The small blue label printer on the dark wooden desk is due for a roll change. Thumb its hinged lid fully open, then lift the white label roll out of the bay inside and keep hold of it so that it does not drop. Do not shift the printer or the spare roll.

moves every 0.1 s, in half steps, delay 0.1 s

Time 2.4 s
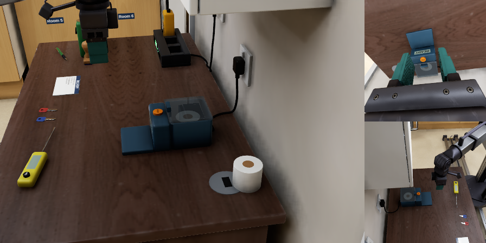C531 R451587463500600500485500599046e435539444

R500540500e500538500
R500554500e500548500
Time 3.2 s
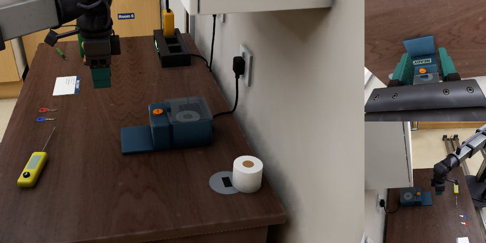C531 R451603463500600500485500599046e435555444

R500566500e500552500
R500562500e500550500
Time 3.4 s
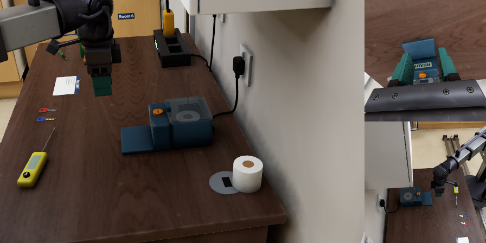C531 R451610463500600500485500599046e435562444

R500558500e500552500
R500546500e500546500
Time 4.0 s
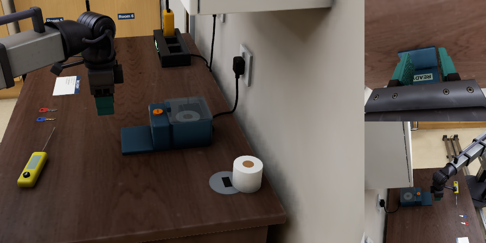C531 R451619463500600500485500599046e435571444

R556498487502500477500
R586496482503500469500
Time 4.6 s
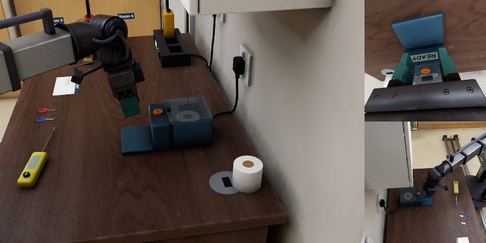C531 R470618459521598503485500599046e442571440

R595496509
R576500510500500496500
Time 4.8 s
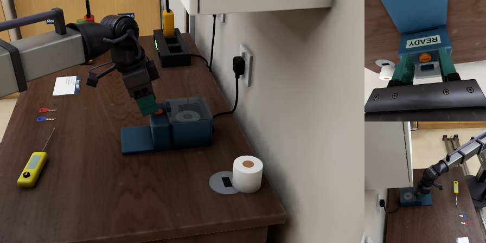C531 R480617459529596505484500599046e448571440

R551500507
R526500504
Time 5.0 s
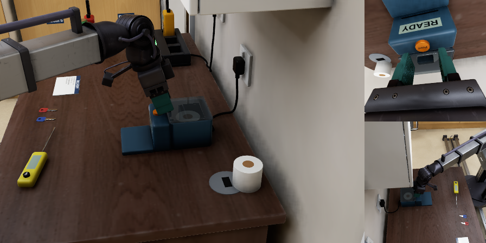C531 R488617460529595505484500599046e455571441

R511498500
hold
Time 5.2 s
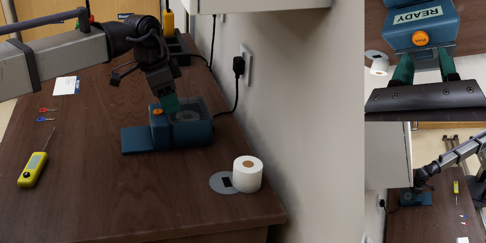C531 R491617461530595504484500599046e458571442

hold
hold
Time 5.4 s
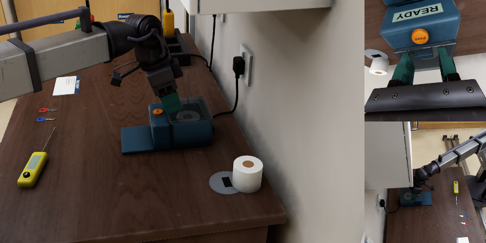C531 R492617461530595505484500599046e458571442

R499500502500500500481
hold
R500500500
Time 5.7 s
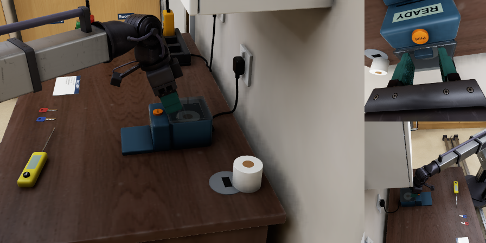C531 R492617461530595505484500599046e458571442

hold
hold
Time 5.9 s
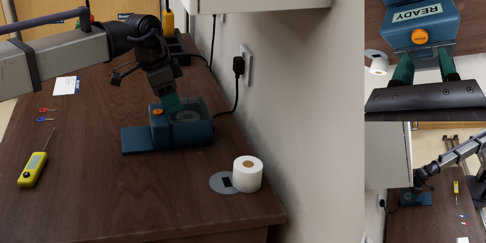C531 R492617461530595505484500599042e458571442

hold
hold
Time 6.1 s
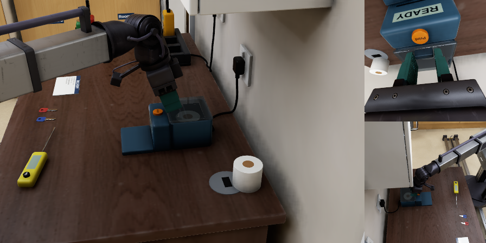C531 R492617461530595505484500599030e458571442

hold
R500498500501500496500
R500494500502500488496
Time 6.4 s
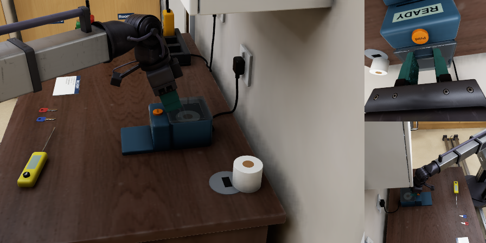C531 R492617461530595505484500599030e458571442

R502488501503498480500
R502480501506498472500
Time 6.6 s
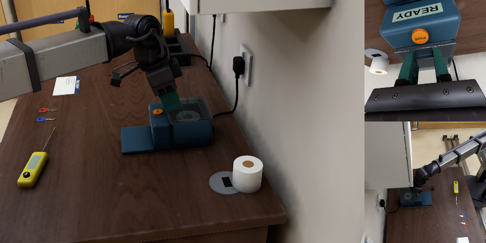C531 R492617461533594505484500599030e457571442

R504476501506500468500
R504472501505500465500
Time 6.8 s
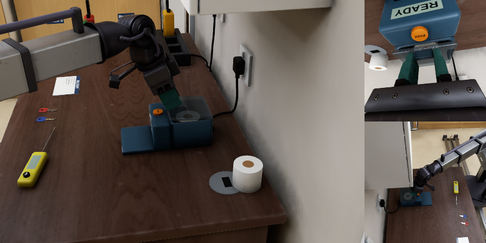C531 R492615461540591507484500599030e454571441

R506468502507500466500
R507466503507500466507
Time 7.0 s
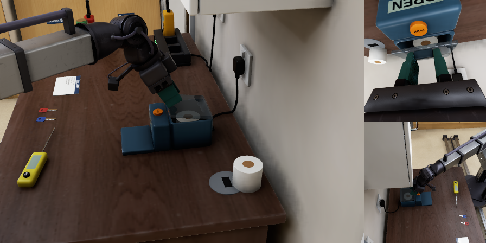C531 R492613461550586508484500599030e450571440

R512462502505500464506
R516458502505500464500
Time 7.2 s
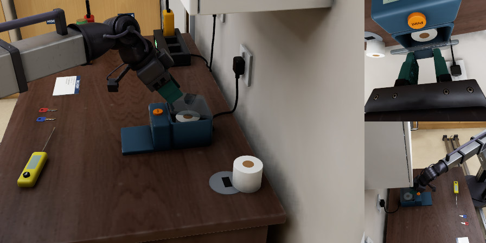C531 R493610461559580510484500599030e446571439

R518460503507500466500
R520462503505500470500
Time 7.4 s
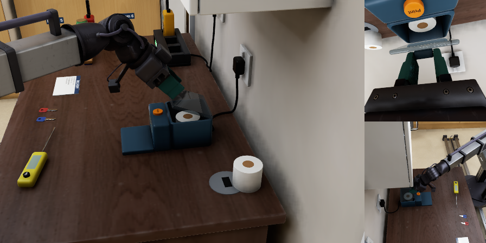C531 R495606461568573511484500599030e444571439

R518470503504500478510
R510482502503500486508
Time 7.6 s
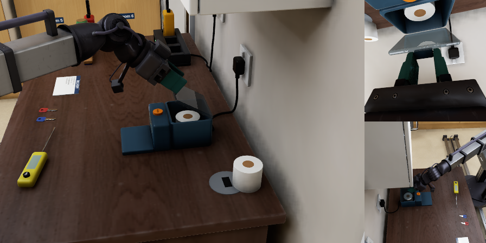C531 R497603462575566512484500599030e443571438

hold
hold
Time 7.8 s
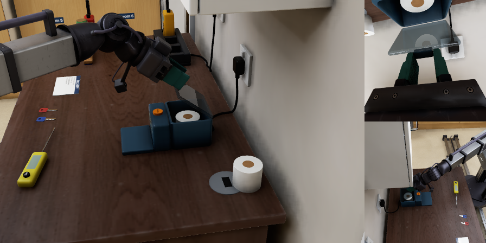C531 R498601462578561513484500599031e442571438

hold
hold
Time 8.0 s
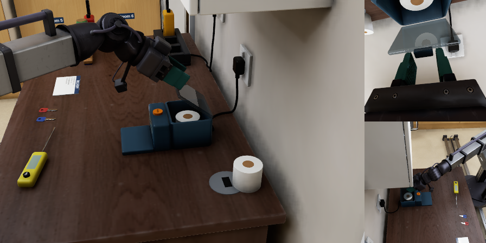C531 R498600462578561513484500599038e442571438

R494498498501500498527
R482492495500500494500
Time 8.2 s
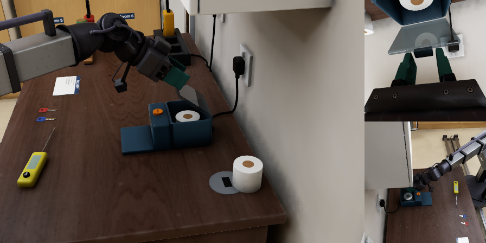C531 R498600462578561513484500599038e442571438

R472496496500500496500
R465508495498500506500
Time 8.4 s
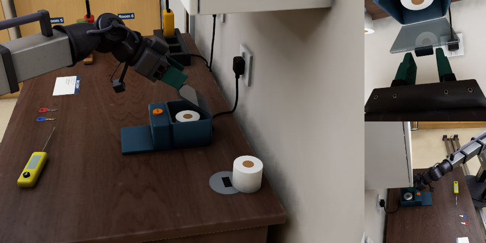C531 R495599461580559513484500599038e439571437

R464526495497500518500
R464536495496500526500
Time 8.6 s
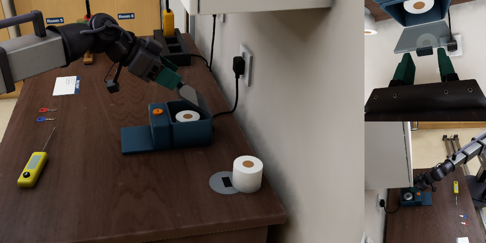C531 R492601461577563513484500599052e437571437

R464540495495500530500
R470540495494500532500
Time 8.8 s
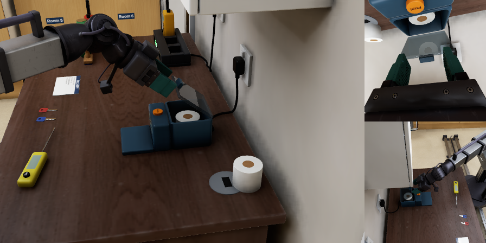C531 R488605460570570512484500599065e437571437

R478532496496500528500
R488518498
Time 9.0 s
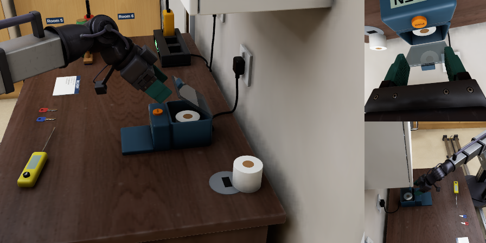C531 R486608460565575511484500599065e437571437

hold
R500502500499500502500
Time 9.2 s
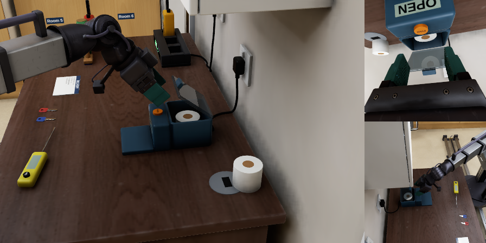C531 R485609460561579510484500599065e438571437

hold
R502502501
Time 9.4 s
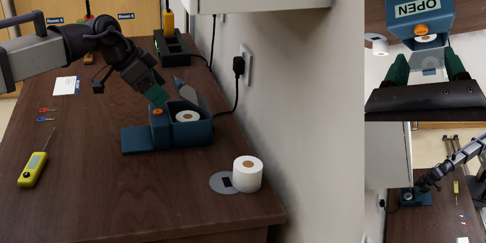C531 R485609460561579510484500599065e438571437

R514504503500500504500
R528506506500498504500
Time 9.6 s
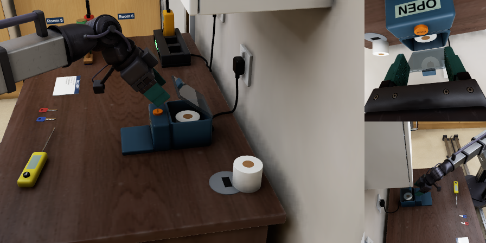C531 R485609460561579510484500599065e438571437

R542494508500498494500
R544476508502498477500
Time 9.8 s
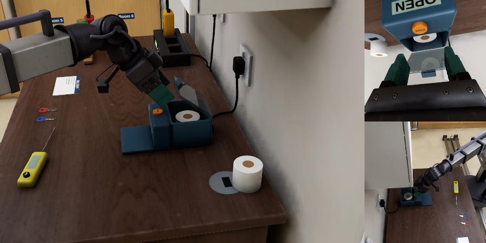C531 R489610461559580510483500599065e441571438

R544468508504500472500
R544470508506500474500
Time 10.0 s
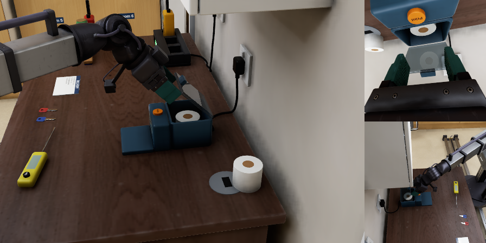C531 R493607461566575511483500599065e443571438

R545476506503500480500
R547482507504500484500
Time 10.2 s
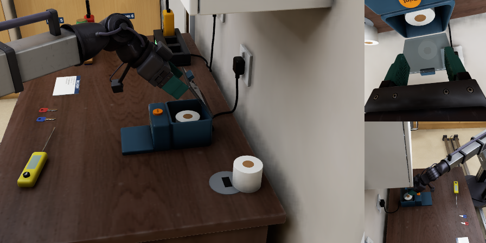C531 R498604462572568513483500599065e445571439

R547488507502500490500
R548492508
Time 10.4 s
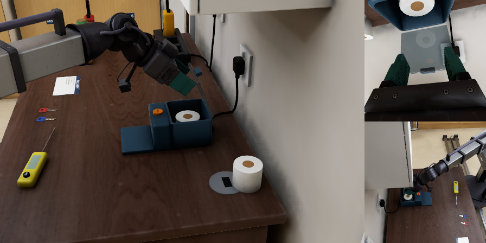C531 R502603463574566513483500599065e447571439

R547496507
R544500508
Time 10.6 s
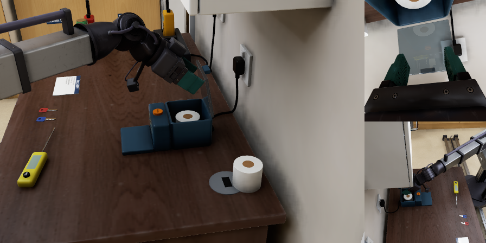C531 R506602463575565513483500599065e450571440

R534504507499500502500
R522504504
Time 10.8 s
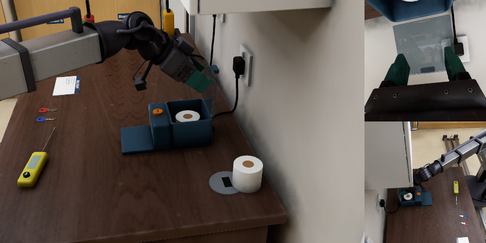C531 R510602464575565513483500599065e454570441

R511502500
R503504499500500504500
